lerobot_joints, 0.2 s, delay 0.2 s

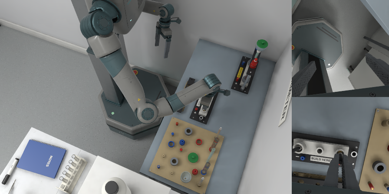R joints 41 26 -58 92 47 -95 51, 578 -151 858, 1 0 -100, 1 -100 0, 8. L joints -34 5 -8 138 -158 98 -121, 200 117 837, 3 -39 -92, 71 -64 29, 128. Torso joints 883. Base. Camera 635 -850 2309, -24 38 -89, 91 41 -6
{"right_j1.pos": 41.2, "right_j2.pos": 25.7, "right_j3.pos": -58.4, "right_j4.pos": 91.7, "right_j5.pos": 46.8, "right_j6.pos": -94.7, "right_j7.pos": 51.0, "right_grip.pos": 7, "left_j1.pos": -33.7, "left_j2.pos": 4.8, "left_j3.pos": -8.1, "left_j4.pos": 138.2, "left_j5.pos": -158.3, "left_j6.pos": 97.7, "left_j7.pos": -121.1, "left_grip.pos": 100, "t1.pos": 883.3, "forward.pos": 0.0, "left.pos": 0.0, "turn_left.pos": 0.0}

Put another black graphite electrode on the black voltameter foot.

{"right_j1.pos": 40.1, "right_j2.pos": 24.9, "right_j3.pos": -58.9, "right_j4.pos": 88.6, "right_j5.pos": 45.6, "right_j6.pos": -91.9, "right_j7.pos": 49.5, "right_grip.pos": 0, "left_j1.pos": -33.4, "left_j2.pos": 4.7, "left_j3.pos": -8.1, "left_j4.pos": 138.0, "left_j5.pos": -158.2, "left_j6.pos": 98.0, "left_j7.pos": -121.0, "left_grip.pos": 100, "t1.pos": 883.0, "forward.pos": 0.1, "left.pos": 0.1, "turn_left.pos": 0.0}
